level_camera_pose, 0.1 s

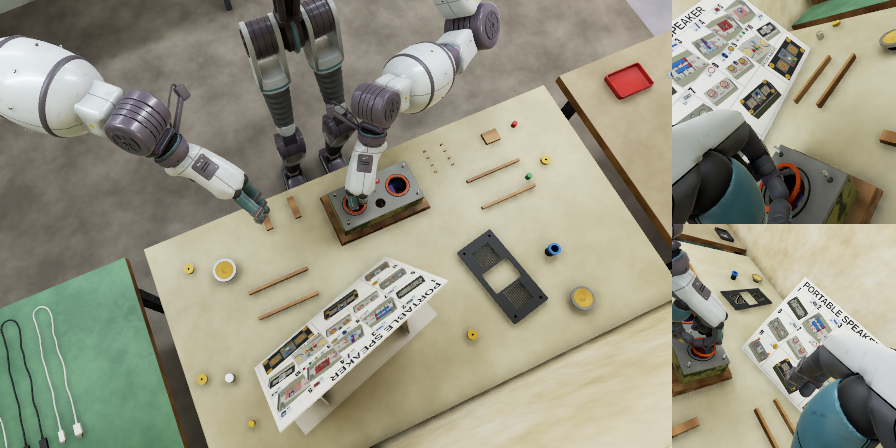R -224 913 362, 0 100 1, 86 0 -51, 119, tips 21 -14 152, 30 130 154, 6 130 155. L 40 1106 442, 0 100 0, 12 0 99, 0, tips 24 -49 134, 27 -67 136, 9 -56 79. Base. Camera 1185, -1 95 31, 100 1 0
R444728341500600501586500449119t500500500i500500500m500500500 L510777361500600500512500599000t500500500i500500500m500500500 B500500500

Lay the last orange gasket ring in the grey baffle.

R444728340 L510778361501600499511501599000t501497498i501503497m500501501
